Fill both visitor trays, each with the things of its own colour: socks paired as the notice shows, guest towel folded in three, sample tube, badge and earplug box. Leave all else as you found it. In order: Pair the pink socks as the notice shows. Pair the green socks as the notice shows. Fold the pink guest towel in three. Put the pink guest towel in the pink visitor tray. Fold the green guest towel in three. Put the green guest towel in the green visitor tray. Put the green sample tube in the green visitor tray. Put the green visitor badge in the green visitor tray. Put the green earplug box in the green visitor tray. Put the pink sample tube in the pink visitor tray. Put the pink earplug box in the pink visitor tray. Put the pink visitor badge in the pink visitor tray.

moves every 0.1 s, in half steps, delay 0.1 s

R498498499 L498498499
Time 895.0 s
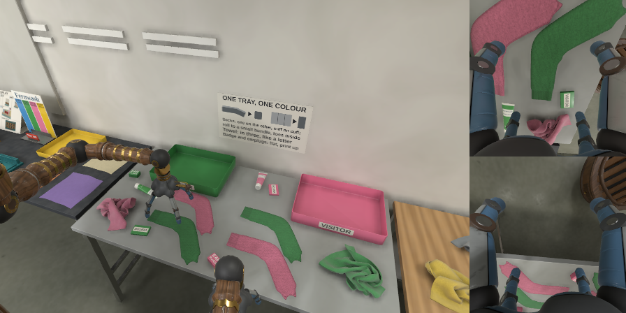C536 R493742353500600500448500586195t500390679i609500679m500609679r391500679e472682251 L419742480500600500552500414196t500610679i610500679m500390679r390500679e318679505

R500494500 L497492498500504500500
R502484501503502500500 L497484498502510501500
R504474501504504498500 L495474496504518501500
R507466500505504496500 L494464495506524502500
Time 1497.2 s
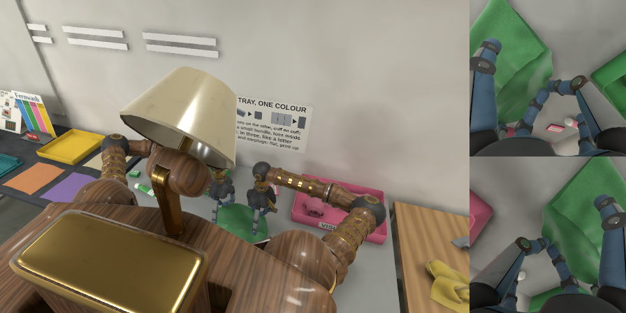C536 R528750474504599511405500532001t500491679i616500677m499512679r384500677e607672404 L482750489505599511405501531002t500513675i616500677m500491673r384500677e378653474

R489490467504500498500 L491490469504500501500
R489490467503500500500 L491492469504502501500
R491494469504500498500e506496495 L492494467504500498500e490494493
R491496469504500498500e505496496 L491496469504500498500
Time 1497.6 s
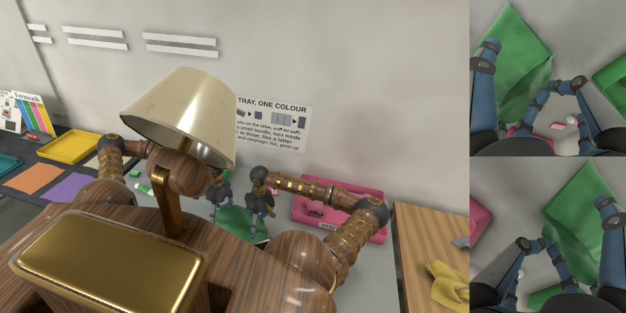C536 R525748468505599514405500532001t500491679i616500677m499512679r384500677e609672402 L480748483506599515405501532002t500513675i616500677m500491673r384500677e375652473

R489496467504500498500e506500495 L489498467504500498500
R489500467504500498500e502504497 L491500469506500499500
R490504466504500498500e504506495 L491504469
R492506467504500498500e505510494 L492506467504500498500
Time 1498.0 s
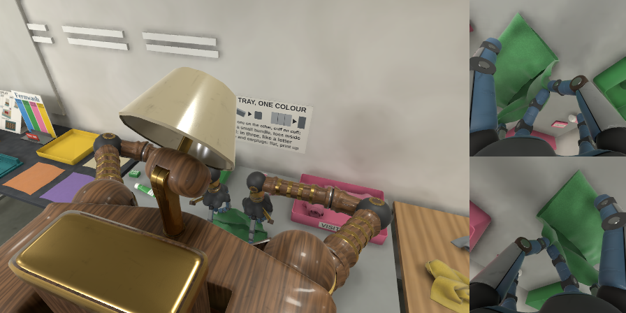C536 R523748461507598518405501532001t500491679i616500677m499512679r384500677e610671401 L478748476507598519405501532002t500513675i616500677m500491673r384500677e373651472

R491508469504500498500e504510495 L492508467504500498500
R491510469504500498500e502508497 L489510467506500499500
R491510469503500500500e504508495 L491510469
R489510470503500500500 L491510469503500500500
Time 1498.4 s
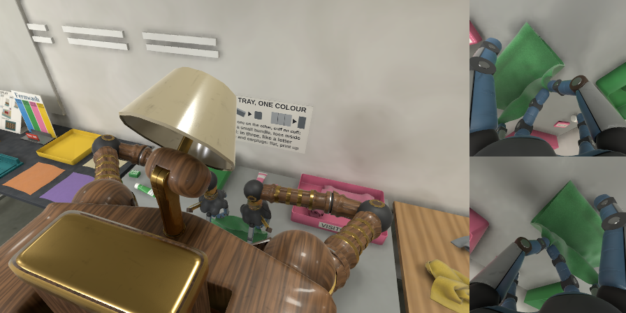C536 R521750454508597521405501532001t500491679i616500677m499512679r384500677e611673400 L475750470508597522405501532002t500513675i616500677m500491673r384500677e371653471

R489512470503500500500 L491512471503500500500
R491514471503500500500 L493516473503500500500
R493514475 L493516475
R495514479501500498500 L494514478501500498500
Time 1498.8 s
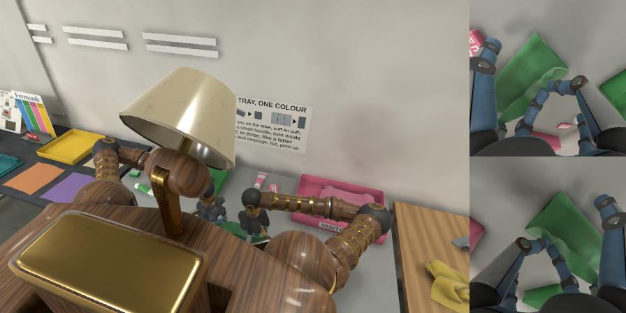C536 R519753449508597523405501532001t500491679i616500677m499512679r384500677e611676399 L473753464509597524405501532002t500513675i616500677m500491673r384500677e370656471

R496512482 L496512482
R497510488 L497508488
R499506492 L499504492502500501500
hold
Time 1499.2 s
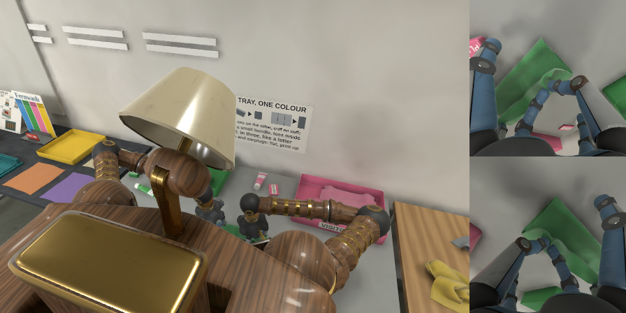C536 R518756446509597523405501532001t500491679i616500677m499512679r384500677e610678399 L472756461510597524405501532002t500513675i616500677m500491673r384500677e370659471

hold
hold
hold
hold
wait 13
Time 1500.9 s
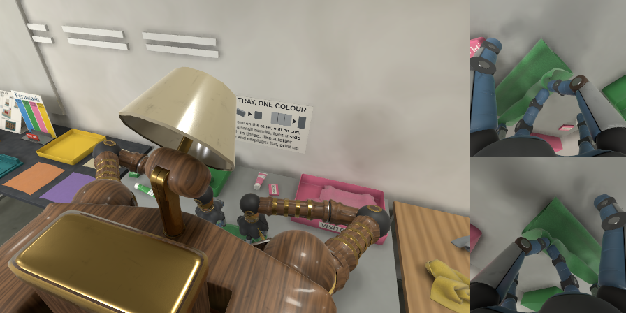C536 R518756446509597523405501532001t500491679i616500677m499512679r384500677e610678398 L473756461509596525405501532002t500513675i616500677m500491673r384500677e370659471

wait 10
Rt500514491i502500500m501479486r498500499 L498500499t500493496i501500499m500509495r498500499
R501500496t500502495i512500494m501492492r488500494 L497500498t500501499i512500494m500498500r488500494
R504500495t500485499i520500489m501511498r479500489 L497498498t500513502i519500489m500484504r479500489
R504498495t500478501i521500487m501520500r477500486 L495498496t500518503i527500482m500477506r477500486
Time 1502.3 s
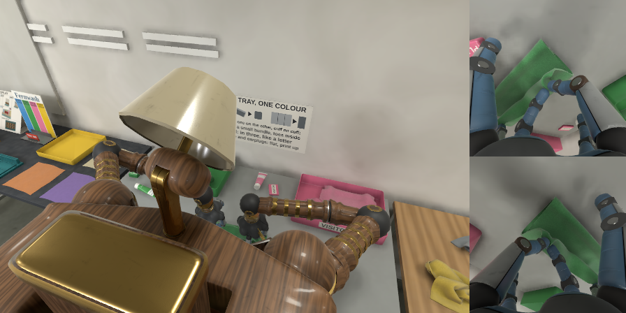C536 R518756445509597523405501532001t500491679i619500676m499512679r382500676e610678398 L472756461509596525405501532003t500513676i618500676m500491673r382500676e370659471

R505498494t500477502i518500487m501523502r482500488 L494498498t500517504m500478506r483500488
R505500494t500487501i513500490m500515503r493500494 L494500498t500509502i513500489m500488503r489500491
R505500494t500496500m500505501r495500496 L492500497497500500500i506500495r491500492
R505500494r495500495 L492500497
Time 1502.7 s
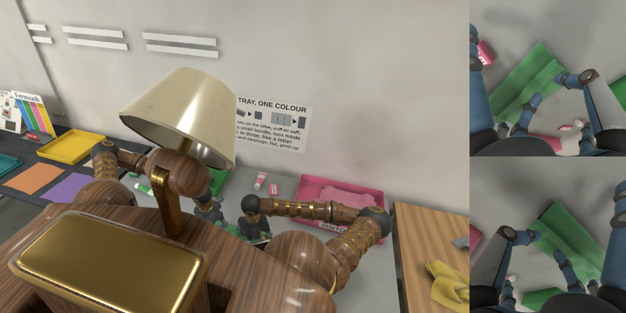C536 R519756445509597523405501533044t500468679i642500661m500532678r359500662e611678397 L471756461509596525405501532043t500532679i643500660m500469679r361500663e368659470

R506500495t500501500 L493498500r496500496
R506500495 L494498498t500499500
R505500494 L492500497r497500497
R505500494500498500500 L492500497499502502500r496500496
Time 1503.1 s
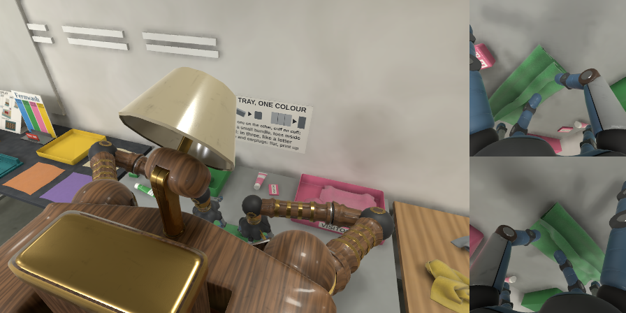C536 R520756444509597523405501532044t500468679i646500658m500532679r355500658e612678396 L469756461509597524405501532044t500532679i646500657m500468679r357500660e367658469

R505500494 L494498498
R505500496 L497498498r497500497
R504498495 L497500498
R502498497
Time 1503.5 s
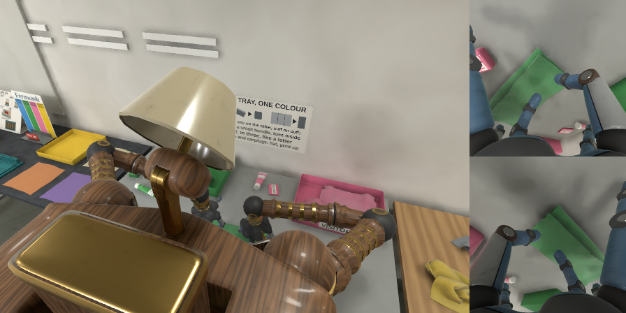C536 R521756443509597523405501532044t500468679i646500658m500532679r354500657e613678395 L468756461509597523405501533044t500531679i646500657m500468679r357500661e365658469

Lr497500497
L500498497
Lr497500497
Lr497500497
Rt500499500m500501500 Lt500502500m500498500
R500500503499500502500 L503498502497500500500r497500497
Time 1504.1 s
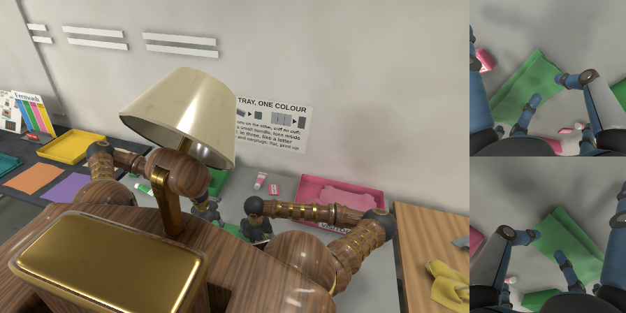C536 R521756443509597523405501532044t500468679i646500658m500532679r354500657e614678395 L467756461509597523405501533044t500531679i646500657m500468679r360500663e365658468

R503500510496500502500 L506500509494500501500r494500494
R504500515493500503500m500501500 L509502514493500503500
R503502520490500503500e499496504 L512502518492500504500r493500494
R507504525489502505500e495494506 L514502522490498503500e519492511
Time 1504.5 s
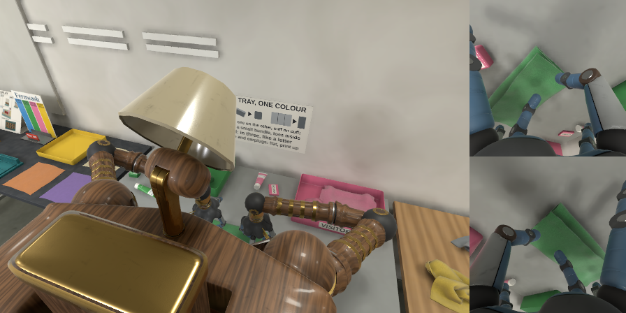C536 R522757445507598519405501532046t500467679i646500658m500533679r354500657e614678395 L469757463507598519405501532047t500533679i646500657m500467679r360500663e366657469

R507506527488502506500 L514504522488498503500r497500497
R506508526488500506500 L514508522486500505500r497500497
R505510524486500505500 L514510522486500505500
R508512523486500505500 L514512522488500503500r497500497
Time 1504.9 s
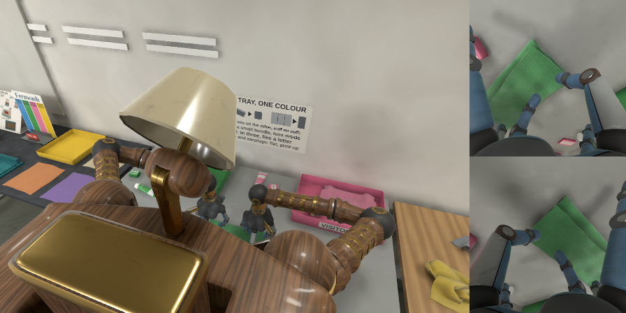C536 R523759451503599510405500532046t500467679i646500658m500533679r354500657e613677396 L472759468503600509405500532047t500533679i646500657m500467679r358500661e370656471

R508516523489500505500 L512516521490500503500r495500496
R505520516492500504500 L509520514490500503500
R503524510493500503500 L504524508493500503500
R500524503 L502522504497500500500
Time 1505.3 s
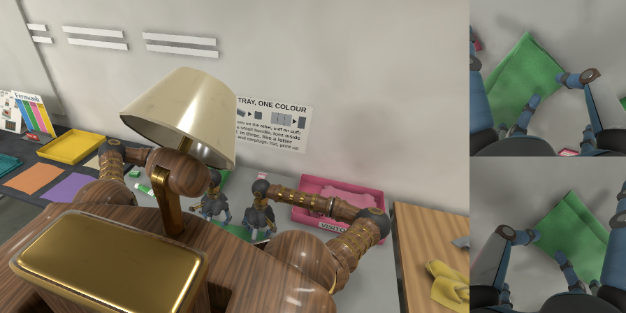C536 R525763456500600501405500532046t500467679i646500658m500533679r354500657e611680397 L474763472501600501405500532047t500533679i646500657m500467679r356500660e374659473

R500520500 L501520498
R500514497 L500516497e510506503
R500510497 L500510497e510504503
R501506498 L501504498
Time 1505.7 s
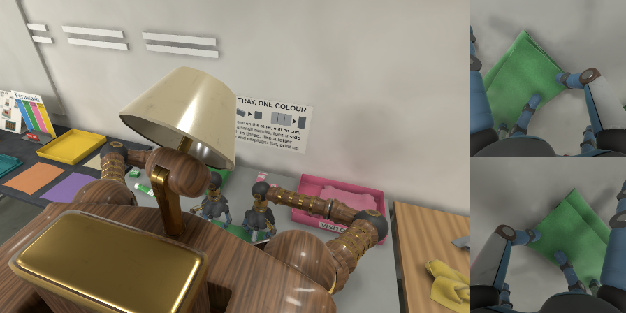C536 R524767456500600500405500532046t500467679i646500658m500533679r354500657e610682398 L474767473500600500405501532047t500533679i646500657m500467679r356500659e376662473

L501500498500500500500
hold
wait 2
R500500497 L498500499
R500502497 L498502499
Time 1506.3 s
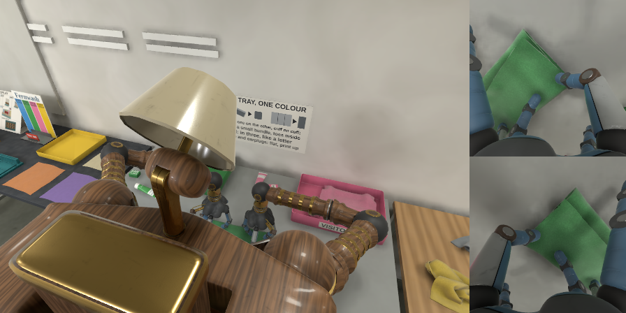C536 R525768456500600500405500532046t500467679i646500658m500533679r354500657e610683397 L474768473500600500405501532047t500533679i646500657m500467679r356500659e376662473

R500504497
R500504497
R501504498 L501500498
hold
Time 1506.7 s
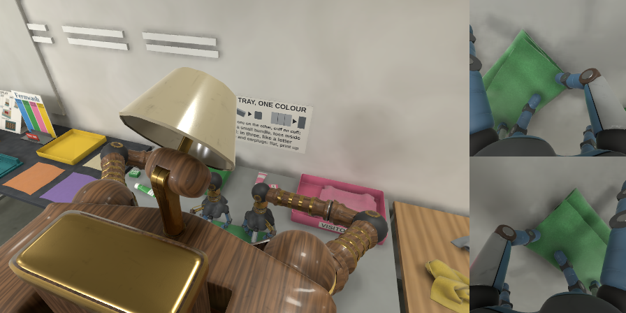C536 R524769456500600500405500532046t500467679i646500658m500533679r354500657e610683397 L474768473501600500405501532047t500533679i646500657m500466679r356500659e376662473

L500502497
R500502497
hold
Rt500499500
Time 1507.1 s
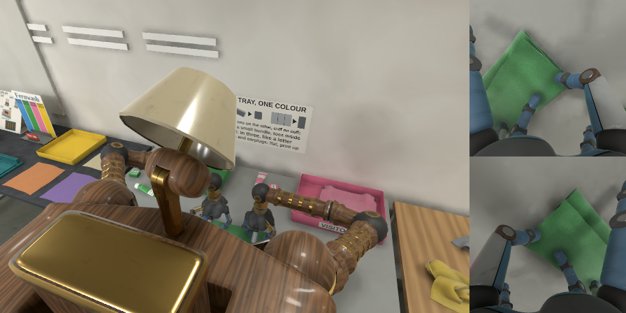C536 R524769456500600500405500532046t500467679i646500658m500533678r354500657e610684397 L474769473501600500405501532047t500533679i646500657m500466679r356500659e376663473

Rm501500501 L501500498m499500500
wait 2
Rm501501501
R501502498 Lm500501500
Rt500499501 L500500497
Rm501501500 L500502497
R500504497
hold
L501502498
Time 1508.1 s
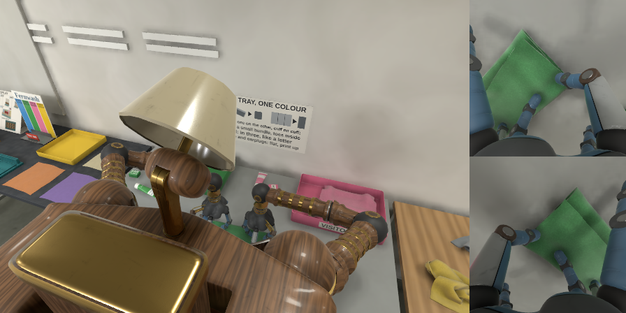C536 R524770456500600500405500532046t500467679i646500658m500533679r354500657e610684397 L474769473501600500405501532047t500533679i646500657m500467679r356500659e376663473

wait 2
Rm501502501 Lm500500501
hold
Lm500499501
Rt500499500 Lm500499500
hold
Rt500503500m500499501 Lt500497500m500503500
Rt500505500m500496500 L501502498t500495500m500505500
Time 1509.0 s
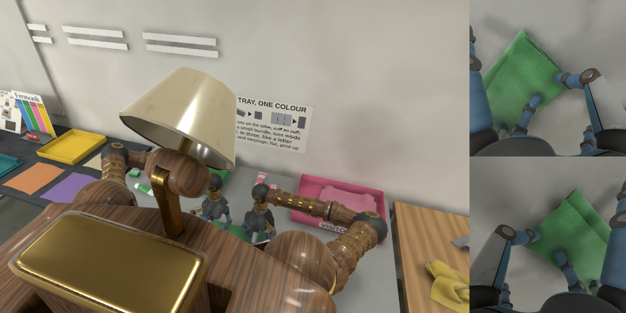C536 R524770456500600500405500532046t500467679i646500658m500533679r354500657e610684397 L474769473501600500405501532046t500533679i646500657m500467679r356500659e376663473

R498502499 L502502497
R496502499t500505500m500495500 L502502497t500495500m500506500
Rt500505500m500495500 L502502497t500495500m500506500
R498504499t500505500m500495500 L502502497t500495500m500506500
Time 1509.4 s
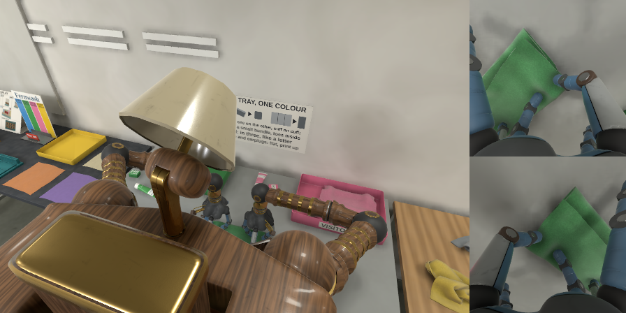C536 R524770456500600500405500532037t500472679i646500658m500529679r354500657e609684398 L475770472501600500405501532037t500527679i646500657m500471680r356500659e376664473

R497504500t500505500m500495500 L502502497t500495500m500507499
Rt500505500m500499500 L504502498t500495500m500507499
R498504499t500506500 Lt500495500m500507499
R497504498t500506500 L502502497t500495500m500507499
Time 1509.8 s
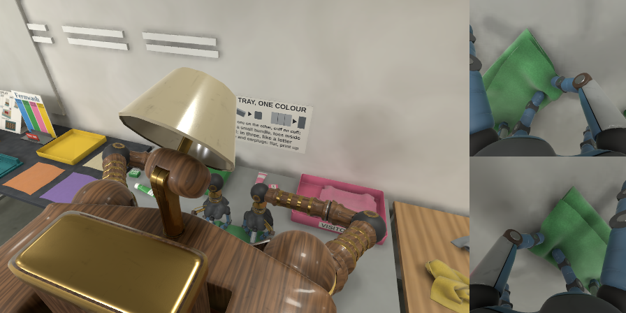C536 R523770457500600500405500532029t500478679i646500658m500527679r354500657e609684398 L476769472501600500405501532026t500522679i646500657m500477680r356500659e377664473

R496504499t500506500 L502502497t500494500m500504499
Rt500506499 Lt500494500m500501499
R497504500t500506499 L501502498t500494499
R496504499t500506499 L504502498t500493499
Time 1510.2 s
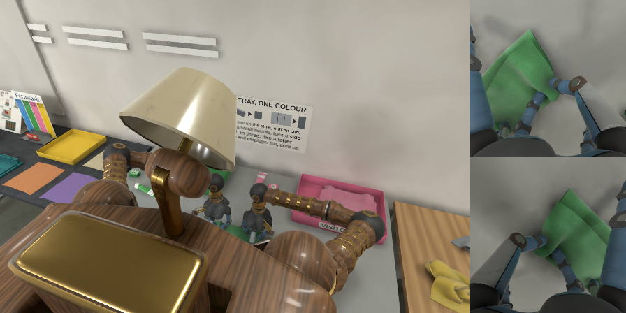C536 R523770457500600500405500532022t500484679i646500658m500526678r354500657e608684399 L476769472501600500405501532018t500516680i646500657m500479679r356500659e378664473

Rt500505500 L505502496t500493499
Rt500505500
R498504499t500505500 Lt500494496i498500502m500509496r500500499
Rt500504498m500496499r501500501 Lt500489492i493500506m500518491r503500503
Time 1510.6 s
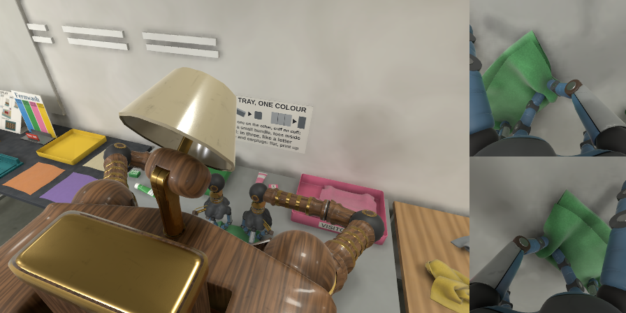C536 R522770457500600500405500532017t500489680i646500658m500526678r354500657e608685399 L477769472500600500405500532014t500511680i646500657m500478679r356500659e378664474

Rt500509494i497500503m500487495r504500504 L501504498t500485489m500525486r507500506
Rt500514490i493500506m500479489r507500506 Lt500485491i492500506r508500506
R500502497t500514491i490500508m500479489r508500506 Li492500506r509500507
Ri492500507r508500506 Li492500506m499521488r507500505
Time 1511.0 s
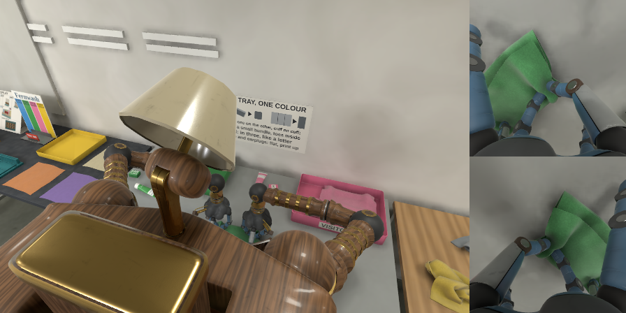C536 R522770457500600500405500532007t500494676i642500661m501521677r359500661e608685399 L477770472501600500405501532009t500510678i638500664m501482678r364500666e378664474

Ri492500506r508500506 Li492500505r507500505
Ri492500506r508500505 Li492500505r504500503
Ri492500505r508500505 Li492500505r504500502
Ri494500504r508500505 Li492500505r501500500
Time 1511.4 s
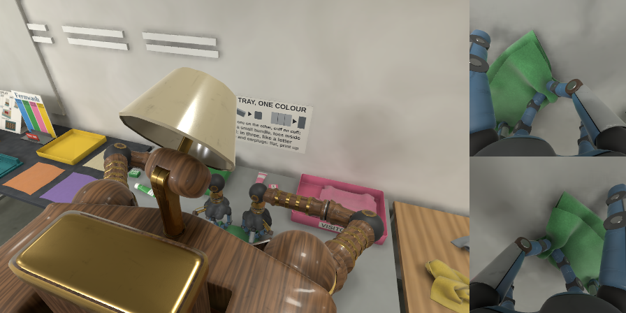C536 R522770457500600500405500532005t500495676i632500669m502520676r368500668e608685399 L477770472501600500405501532008t500510678i629500670m501482678r370500671e378664474

Rr508500505 Li491500505
Ri495500503r508500505 Li492500504
Ri496500502r509500504
Rr508500504 Li496500502
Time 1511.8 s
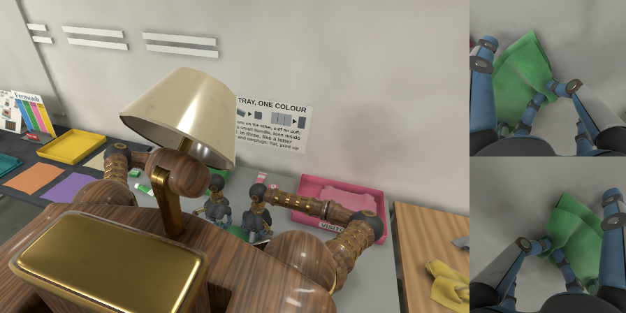C536 R522770457500600500405500532005t500495676i626500673m502520676r377500674e608685399 L477770472501600500405501532008t500510678i619500676m501482678r377500675e378664474

Ri498500501 Li497500501
R501500498i497500501 L500498497
R500496497i496500502 L500496497
R501490496 L500492497502500501500
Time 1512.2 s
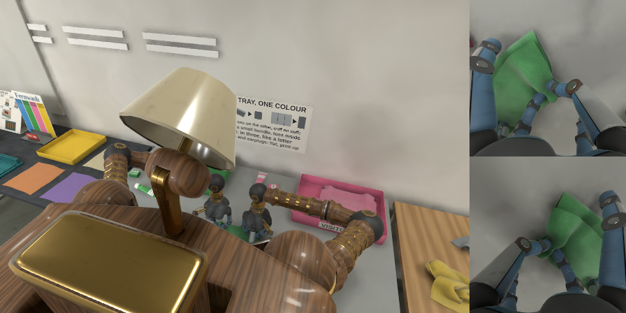C536 R522770457500600500405500532005t500495676i622500675m502520676r384500677e608685399 L477769472501600500405501532008t500509678i615500677m501482678r377500675e378664474

R501486496i496500502 L500488497503500500500
R500484497503500500500i497500501 L498482496503500500500
R498480496 L498478496503500500500
R499476494503500500500i498500500 L498478496503500500500
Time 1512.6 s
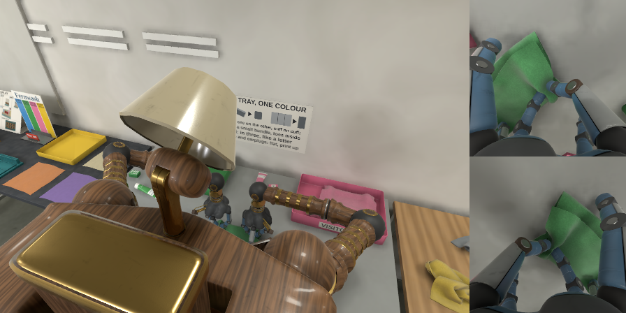C536 R522767457500600501405500532004t500495676i617500677m502520676r384500677e608684399 L477766471501600501405500532008t500510678i615500677m501482678r377500675e378663473

R501476496504500498500i498500501 L498478496503500500500
R501478496 L501478496503500500500
R499478494501500498500 L501478496503500500500
R501478496503500500500 L498478496503500500500
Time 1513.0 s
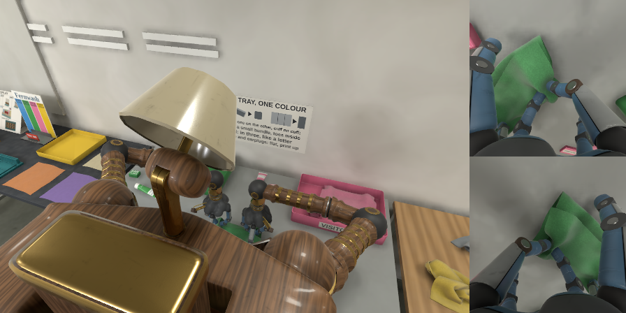C536 R522762456501600503405500532004t500495676i616500677m502520676r384500677e609681399 L477762471502600503405500532008t500510678i615500677m501482678r377500675e376660473

R500478497503500500500 L498476496503500500500
R498478496 L499478494503500500500e502482501
R499480494501500498500 L501482496503500500500
R501486496 L500486497
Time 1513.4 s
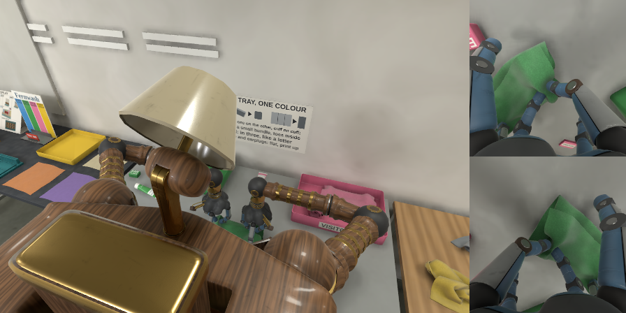C536 R521757456502600505405500532004t500495676i615500677m502520676r384500677e610679399 L476757471502600506405500532008t500510678i615500677m501482678r377500675e375657473

R500490497503500500500 L500490497
hold
L500496497502500501500
hold
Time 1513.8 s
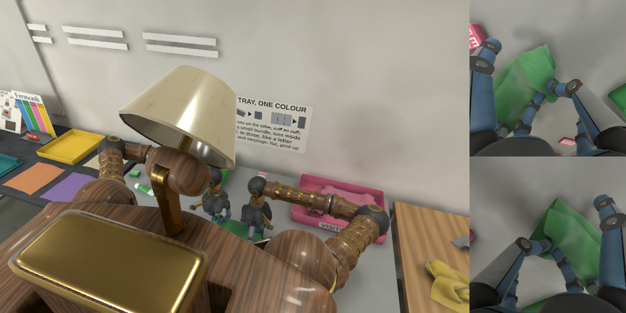C536 R521755455502600506405500532004t500495676i615500677m502520676r384500677e610678399 L476756471502600506405500532008t500510678i615500677m501482678r377500675e375655473

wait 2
R501496498 L501498498
R502490497 L502490497
R504482495 L502482497501502498500
R505472496501500498500 L505472496
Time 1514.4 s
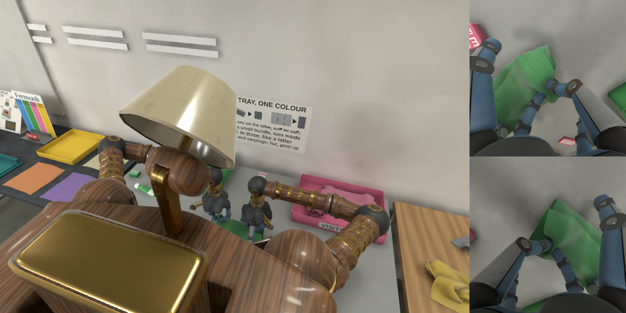C536 R521755455502600506405500532004t500495676i615500677m502520676r384500677e610677399 L476755470502600507405500532008t500510678i615500677m501482678r377500675e376654473

R508462496e505474504 L508464496
R509454494503500500500e507470500 L510456497503500500500
R511450495503502500500e511472495 L512450497503502500500
R512450494503502500500 L515448496503502500500
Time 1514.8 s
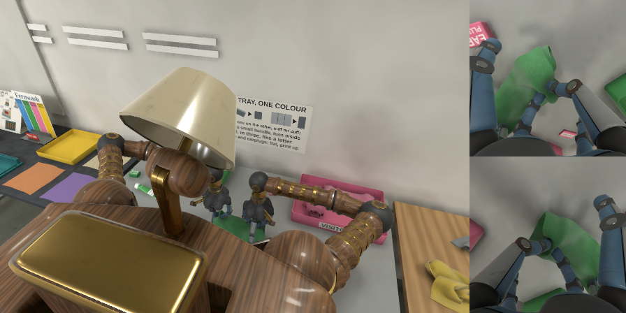C536 R523747455503600508405500532004t500495676i615500677m502520676r384500677e612672399 L478747470503600508405500532008t500510678i615500677m501482678r377500675e376651473

R515452496 L515452496503502500500e508470503
R517452497501500498500 L514452501e513470502
R516452499 L518452503e515472503
R518454503501502498500 L520454507500502500500
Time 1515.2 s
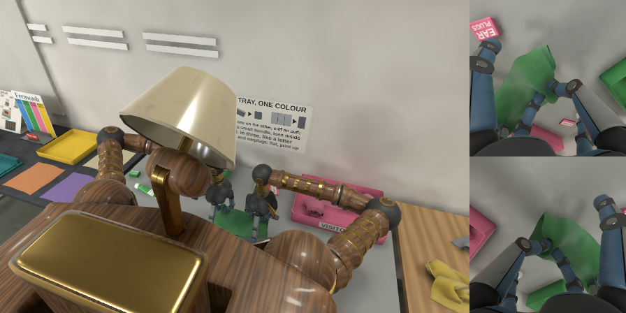C536 R526736454503599509406500533004t500495676i615500677m502520676r384500677e614666397 L481736470504599510406500534008t500510678i615500677m501482678r377500675e378643473

R521456508 L522454511
R525456513 L525458513
R525458516 L527458517
R523464516500502500500 L524462518
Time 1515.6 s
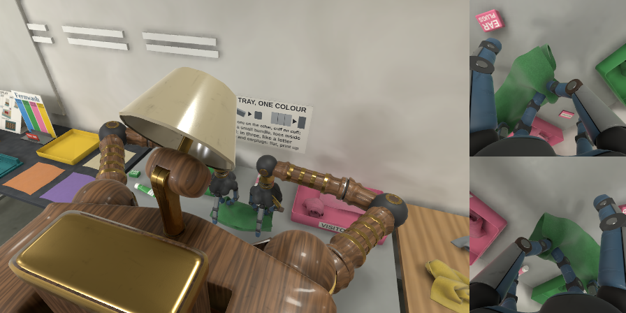C536 R531726456504599510406501534004t500495676i615500677m502520676r384500677e617661395 L486726473504599510406500535008t500510678i615500677m501482678r377500675e381638474

R521470515e506480495 L521470515500502500500
R516476512 L516478512e518488503
R511482508 L510484507
L505490504
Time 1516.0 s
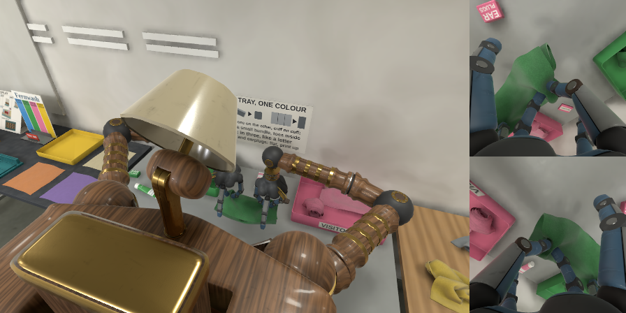C536 R536720460504599510406500535004t500495676i615500677m502520676r384500677e618656393 L491720476504600509407500536008t500509678i615500677m501482678r377500675e385635475

R501498498
hold
hold
hold
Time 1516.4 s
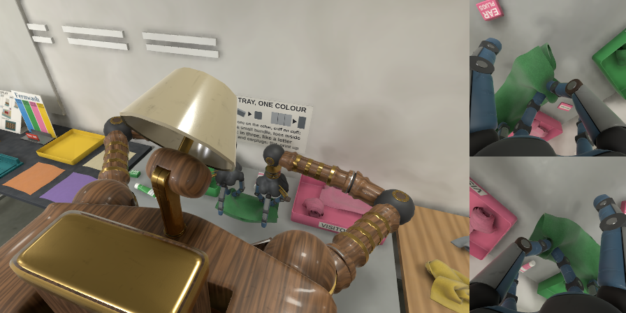C536 R536719461504599510406500535004t500495676i615500677m502520676r384500677e618655393 L492719477504599509407500536008t500509678i615500677m501482678r377500675e386634475

hold
Li498500500r496500498
Li490500504
hold
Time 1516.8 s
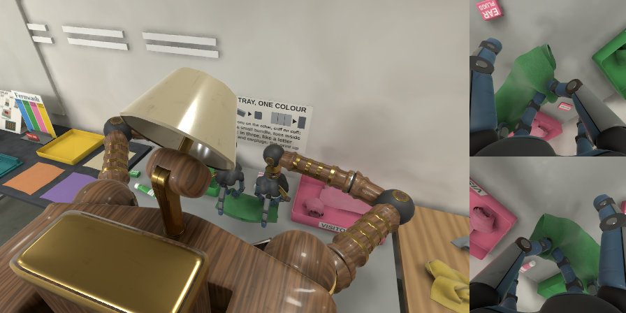C536 R536719461504599510406501535004t500495676i615500677m502520676r384500677e618655393 L492719477504599509407500536008t500509678i614500677m501482678r376500674e386634475

Li490500504r499500500
Li492500502r502500501
hold
Li496500501r499500499
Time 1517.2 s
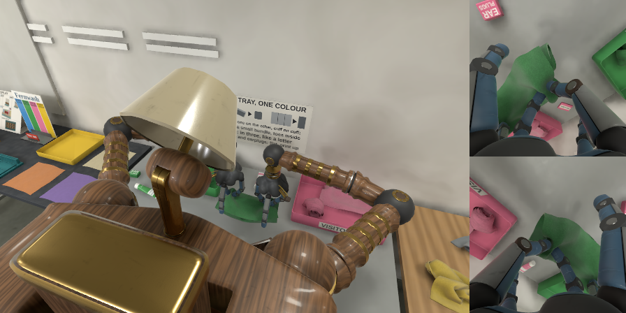C536 R536719461504599510406501535004t500495676i615500677m502520676r384500677e618655393 L492719477504599509407500536008t500509678i602500681m501482678r376500674e386634475

Li496500501r496500498
Li496500501r496500498
Lr496500498
Li497500500
